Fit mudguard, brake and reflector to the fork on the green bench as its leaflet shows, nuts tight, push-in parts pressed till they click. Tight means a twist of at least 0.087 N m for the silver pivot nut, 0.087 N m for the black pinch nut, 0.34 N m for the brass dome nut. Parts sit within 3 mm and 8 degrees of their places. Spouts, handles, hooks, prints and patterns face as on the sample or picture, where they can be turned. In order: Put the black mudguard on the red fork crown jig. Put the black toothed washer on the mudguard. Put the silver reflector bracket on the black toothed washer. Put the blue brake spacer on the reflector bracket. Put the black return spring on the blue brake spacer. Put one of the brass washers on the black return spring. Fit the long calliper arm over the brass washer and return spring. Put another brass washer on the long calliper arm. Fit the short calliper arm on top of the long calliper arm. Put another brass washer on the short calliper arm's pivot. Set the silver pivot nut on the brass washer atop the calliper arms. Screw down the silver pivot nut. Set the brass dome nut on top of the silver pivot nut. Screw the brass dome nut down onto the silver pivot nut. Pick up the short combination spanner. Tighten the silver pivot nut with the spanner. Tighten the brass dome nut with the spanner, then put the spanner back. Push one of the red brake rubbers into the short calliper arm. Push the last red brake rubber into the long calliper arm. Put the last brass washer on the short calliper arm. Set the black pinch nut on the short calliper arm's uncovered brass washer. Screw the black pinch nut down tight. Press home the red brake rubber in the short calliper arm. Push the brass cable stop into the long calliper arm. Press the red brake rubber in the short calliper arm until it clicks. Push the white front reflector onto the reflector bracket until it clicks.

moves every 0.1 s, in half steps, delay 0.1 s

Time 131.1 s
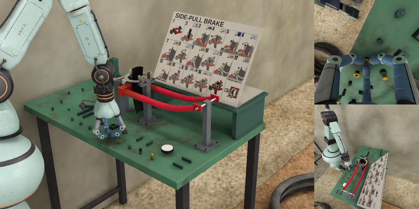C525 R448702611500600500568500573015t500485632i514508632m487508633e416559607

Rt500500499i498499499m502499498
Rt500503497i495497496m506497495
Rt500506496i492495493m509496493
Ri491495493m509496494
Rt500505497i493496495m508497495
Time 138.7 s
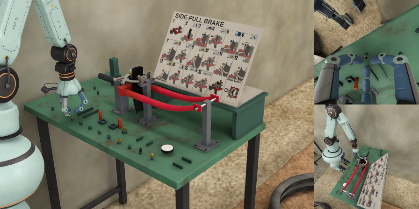C525 R408697648500600500522500597018t500483632i515509632m485509632e392553622

R500522500
R501512498
hold
hold
hold
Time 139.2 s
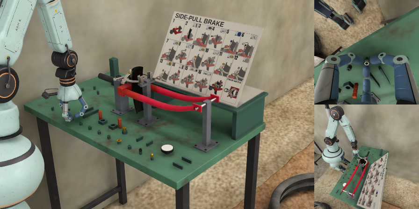C525 R408702648500600500522500597018t500483632i515509632m485509632e394556626

Rt500505500i496498500m504498500
hold
Rt500505500i496498500m504498500
Rt500504500i496497500m504497500
Rt500504500i496497500m504497500
Rt500499500i499499500m501500500
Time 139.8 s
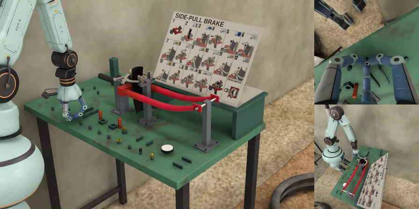C525 R408702648500600500522500597007t500489633i511506633m490506633e394556626

Rt500502498i496498497m503498497
Rt500505496i493496494m507496494
Rt500506495i492495493m508495493
Ri492496494
Rt500505497m507496495
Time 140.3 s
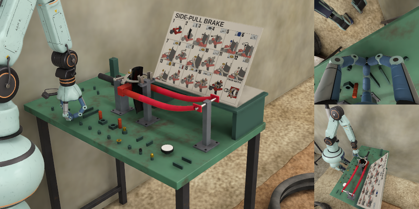C525 R408702648500600500522500597005t500490631i510505632m491505631e394556626

hold
hold
R508484503
R518466509
R536444513
R553428519
